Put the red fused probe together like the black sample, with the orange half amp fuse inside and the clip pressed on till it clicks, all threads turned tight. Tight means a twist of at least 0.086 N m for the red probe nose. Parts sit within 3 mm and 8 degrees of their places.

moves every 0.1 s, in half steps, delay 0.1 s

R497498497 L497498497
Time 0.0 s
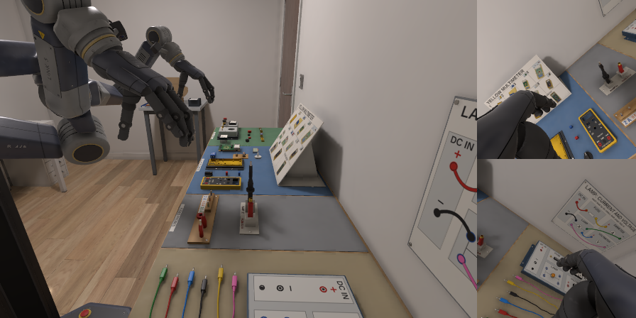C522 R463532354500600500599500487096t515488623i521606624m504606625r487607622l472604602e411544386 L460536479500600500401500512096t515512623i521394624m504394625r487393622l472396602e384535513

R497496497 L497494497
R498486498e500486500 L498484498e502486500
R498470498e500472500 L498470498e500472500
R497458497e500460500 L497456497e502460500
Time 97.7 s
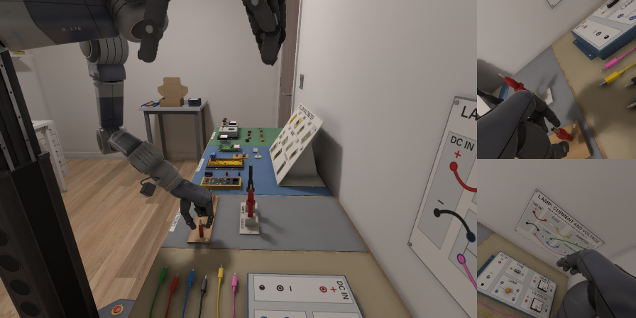C522 R491499315500600500599500487096t515488623i521606624m504606625r487607622l472604602e452480382 L473609395507600500400507498014t515474625i515432626m506457573r490460565l479461559e392566455

hold
hold
L498498500
L498498500
hold
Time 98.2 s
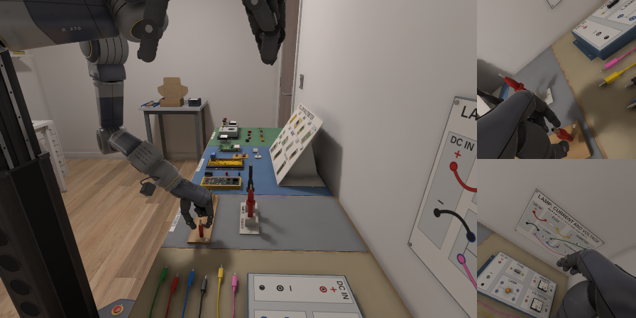C522 R491499315500600500599500487096t515488623i521606624m504606625r487607622l472604602e452480382 L473609394507600500400507498012t515472624i515434626m506457574r490460566l478461560e392566455

hold
Lt500495500i500506500
hold
Lt500495500i501506500
Lt500495500i501506500
Lt500496500i501506500
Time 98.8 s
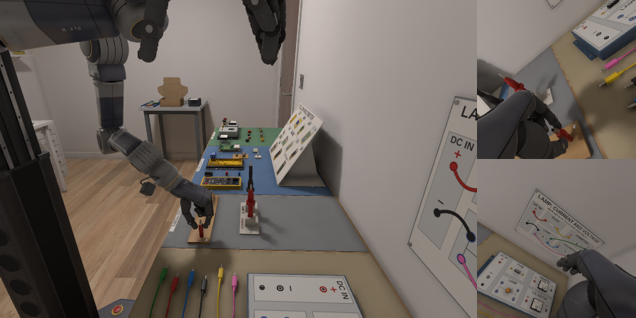C522 R491499315500600500599500487096t515488623i521606624m504606625r487607622l472604602e452479382 L473609394507600500400507498004t515467624i515440626m506457575r490460566l478461560e392566455

Lt500495500i501506500
Lt500497499i500504499
Lt501493498i501508497m500500498r500500498l501500498
L498500500t501491497i501510496m500500497r500500497
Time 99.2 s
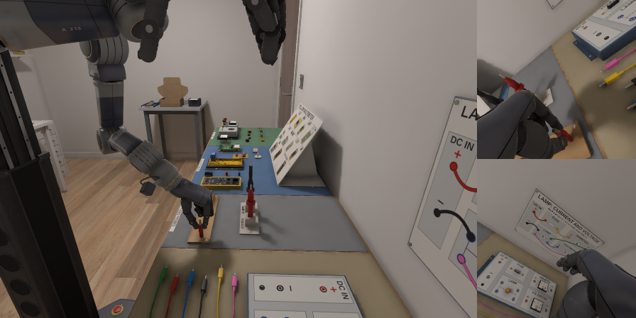C522 R491499315500600500599500487096t515488623i521606624m504606625r487607622l472604602e452479382 L473609394507600500400507498000t515465625i516443627m506457575r490460566l478461560e392566455

Lt501491497i502509497m500500497l501500497
Lt501489497i502510497m500500497r500500497
Lt501490497m500500497r500500497l501500497
L498492500m500500497r500500497
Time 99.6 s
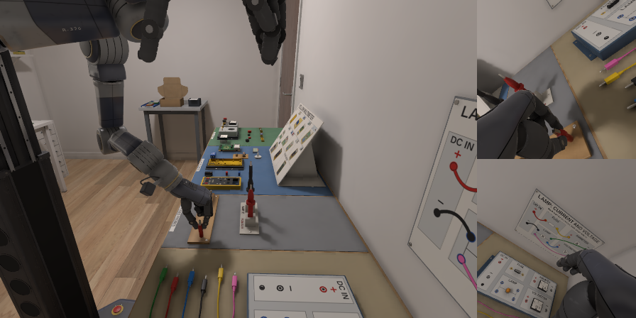C522 R491499315500600500599500487096t515488623i521606624m504606625r487607622l472604602e452480382 L473609394507600500400507498000t515464624i516444626m506457571r490460563l479461557e392566455

L498482500
L502466502m500500497r500500497l500500498
L509448504
L524440511m500500497l500499498
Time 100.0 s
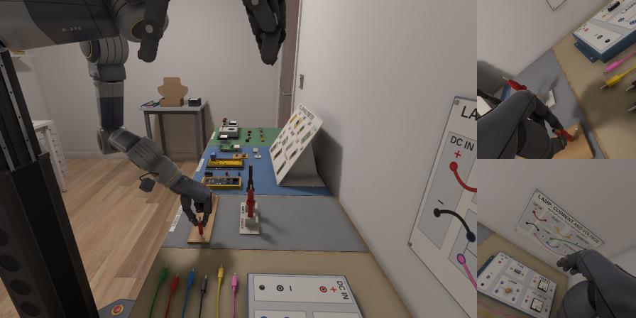C522 R491499315500600500599500487096t515488623i521606624m504606625r487607622l472604602e452480382 L473605395507600500400507498000t515464625i517444626m506457568r491460559l479461554e392566455

L545440520m500500497r499499499
L562442526
L572440528
L575436531m500499499r500499499l500499499
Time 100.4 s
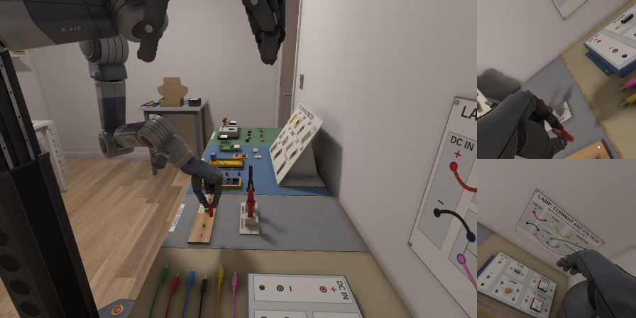C522 R491499315500600500599500487096t515488623i521606624m504606625r487607622l472604602e452480382 L482593398507600500400507498000t515464625i517444626m507457564r490460558l479460552e397567450

L577436531
L575438531
L569442530m500499499r500498499l500499499
L556452525
